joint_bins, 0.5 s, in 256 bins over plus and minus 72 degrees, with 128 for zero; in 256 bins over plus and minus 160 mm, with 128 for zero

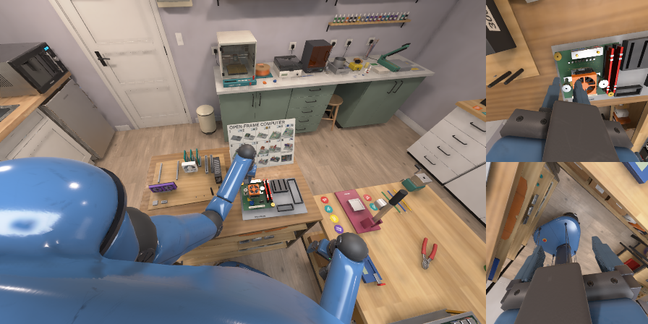R joints 6 -20 132 0 -112 9, 300 -239 986, 0 0 -100, -26 -97 0, 94. L joints -6 18 91 0 -109 14, 536 167 988, 0 0 -100, 13 -99 0, 29. Torso joints 815. Base. Head 20 52. Camera 100 26 1734, 58 21 -79, 34 -94 0

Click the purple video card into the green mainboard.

128 128 128 128 128 128 255 154 118 142 128 125 73 78 128 128 128 128 128 128
